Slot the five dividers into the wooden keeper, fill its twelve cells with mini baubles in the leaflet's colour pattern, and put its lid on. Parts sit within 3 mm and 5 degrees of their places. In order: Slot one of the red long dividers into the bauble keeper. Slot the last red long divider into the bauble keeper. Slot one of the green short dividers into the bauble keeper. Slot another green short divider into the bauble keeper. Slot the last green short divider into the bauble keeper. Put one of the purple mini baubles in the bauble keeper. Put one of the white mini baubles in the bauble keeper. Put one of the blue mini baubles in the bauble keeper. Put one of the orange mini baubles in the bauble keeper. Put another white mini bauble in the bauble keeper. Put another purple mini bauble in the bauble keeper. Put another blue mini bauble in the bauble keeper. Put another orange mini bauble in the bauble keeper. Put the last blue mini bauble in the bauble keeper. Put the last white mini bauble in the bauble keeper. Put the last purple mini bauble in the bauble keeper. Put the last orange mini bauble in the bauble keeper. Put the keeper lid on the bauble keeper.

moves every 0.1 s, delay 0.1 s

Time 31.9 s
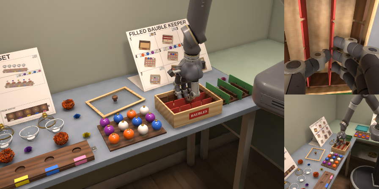C530 R537652500495599510460489591000t500488675i530510678m500510678r470510678e557494454

Rt500498500i500502500m500502500r500502500
Rt500498500i500503500m500502500r500502500
Ri500502500
hold
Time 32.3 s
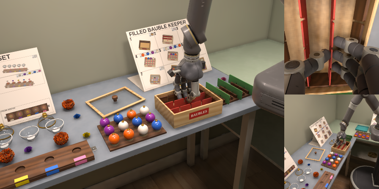C530 R537652500495599510460489591002t500486675i530512678m500512678r470512678e557494454

Ri500501500m500502500r500501500
Rt500499500i500501500r500502500
hold
Ri500501500
R500499500
R500495500
R501490500
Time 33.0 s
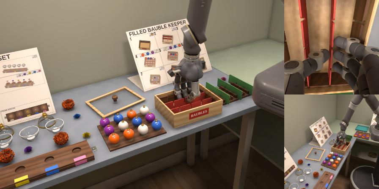C530 R537652500495599510460489591006t500484675i530514678m500514678r470514678e557494454

R502483501500502500500
R503479501499504500500
R506480503499508499500e501492480
R510484504499512499500
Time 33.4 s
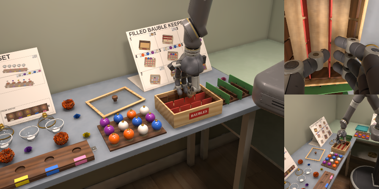C530 R538645500495599510463489592006t500484675i530514678m500514678r470514678e560490449

R510488504499514499500
R511491505499514499500
R509493505500512499500
R507496503500509499500
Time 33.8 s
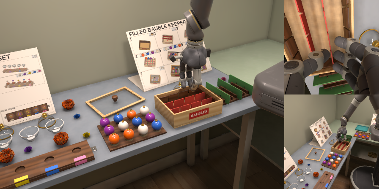C530 R542639502498600509482491598006t500484675i530514678m500514678r470514678e560488444

R505498502499507500500
R504501502500505500500
R502503502
R500505500
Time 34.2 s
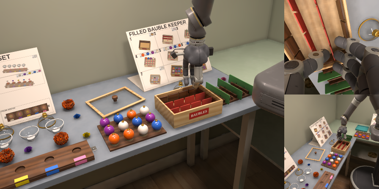C530 R545638504499600509494491599006t500484675i530514678m500514678r470514678e559488443

R500504500
hold
hold
hold
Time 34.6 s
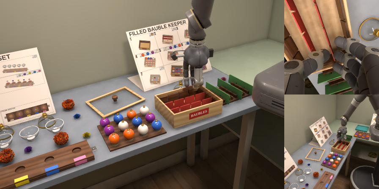C530 R545640504499600509494491599006t500484675i530514678m500514678r470514678e558489444

Rt500499501i500501500m500501501r500501501
Rt500488505i500516505m500511504r500515505
Rt500466508i500550507m500536507r500546508
Rt500443505i500578497m500560503r500589491
Rt500434497i500585480m500564497r500590478
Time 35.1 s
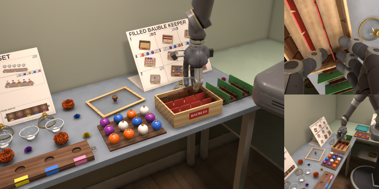C530 R545640504499600509494491599028t500474680i530530683m500525682r470529683e559489444

Rt500452494i500559479m500546493r500565474
Ri500530485m500523494
Rt500486495i500516489r500513490
Ri500508493
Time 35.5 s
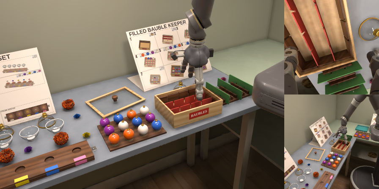C530 R545640504499600509494491599151t500414679i530615665m500588679r470619662e559489444

Rt500500498i500509492m500497500r500503497
R502500501499502500500t500511499m500489500
R506500502499504500500t500511499
R511499505500506500500t500509499m500490499
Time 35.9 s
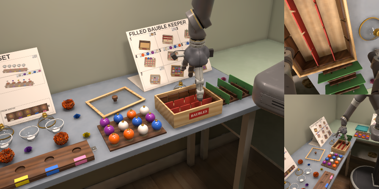C530 R545640504499600509495491599150t500413677i530620661m500586679r470623659e559489444

R516499507500509500500t500508499m500490499
R521499509500512500500t500507499m500490499
R525499511500514500500t500507500m500489500
R526499512500515500500t500507500m500488500
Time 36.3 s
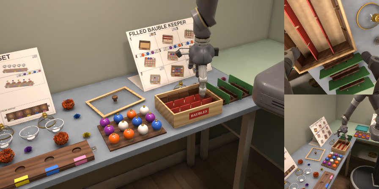C530 R552640507501600508508492599124t500424676i530621661m500571678r470621660e560489446

R526499511500516500500t500507500m500488500
R527499512500516499500t500508500m500488500
R527500512500515499500t500508500m500488500
R527500512501515500500t500508500m500488500e499504509
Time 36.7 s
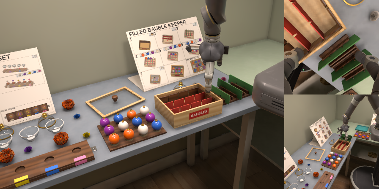C530 R564639512503600508532492594103t500431676i530621661m500558678r470621660e561490450

R527500512501516500500t500509500m500488500
R527500512500516500500t500509500m500488500
R527500512500515500500t500510500m500488500
R527501512500515500500t500510500m500488500
